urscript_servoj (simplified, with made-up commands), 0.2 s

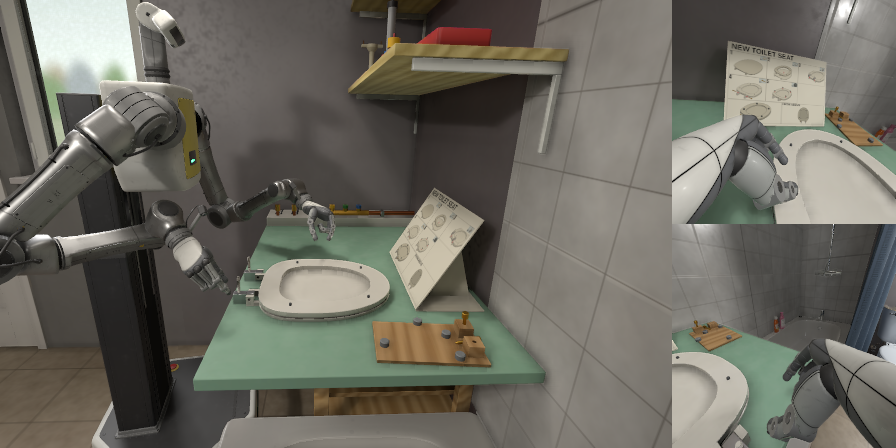R joints -44 33 -49 140 -63 -86 140, 223 -291 875, 59 6 -81, 14 -99 3, 37, tips 13 14 134, 16 88 135, 7 47 81, -11 43 71. L joints 9 13 -33 120 25 -64 52, 518 -28 895, -11 -70 -71, -99 15 0, 16, tips 15 -28 135, 16 -73 136, 7 -47 80, -11 -43 72. Torso joints 780. Base. Camera 329 -1107 1281, 20 93 -30, 98 -21 2
right: servoj([-0.7704, 0.5678, -0.8505, 2.4488, -1.0912, -1.5055, 2.4432])
right: rq_move(163)
right: set_thumb([0.013, 0.014, 0.134])
right: set_index([0.016, 0.088, 0.135])
right: set_middle([0.007, 0.047, 0.081])
right: set_ring([-0.011, 0.043, 0.071])
left: servoj([0.1633, 0.2208, -0.5831, 2.0925, 0.4344, -1.1169, 0.9037])
left: rq_move(217)
left: set_thumb([0.015, -0.028, 0.135])
left: set_index([0.016, -0.073, 0.136])
left: set_middle([0.007, -0.047, 0.080])
left: set_ring([-0.011, -0.043, 0.072])
set_torso([0.780])
set_base([0.000, 0.000, 0.0000])

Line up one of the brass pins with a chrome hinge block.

right: servoj([-0.7812, 0.6065, -0.8369, 2.4615, -1.0809, -1.4783, 2.4504])
right: rq_move(162)
right: set_thumb([0.012, 0.013, 0.134])
right: set_index([0.016, 0.089, 0.135])
left: set_ring([-0.011, -0.044, 0.071])
set_base([0.000, 0.000, 0.0005])
